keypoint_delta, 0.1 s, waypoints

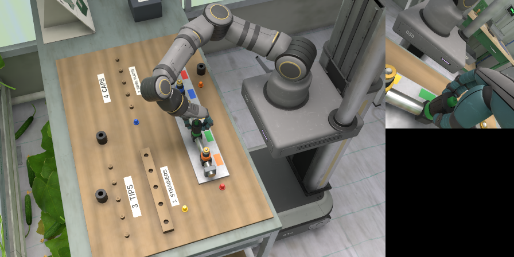R 12 1042 726, 0 100 0, 100 0 1, 27, tips 12 19 104, 20 59 105, 5 58 105. Base. Camera 1135, 0 82 57, 100 0 0

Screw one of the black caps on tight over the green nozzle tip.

R500500501506500507494500489t500499500i500495500m500495500 B500500500
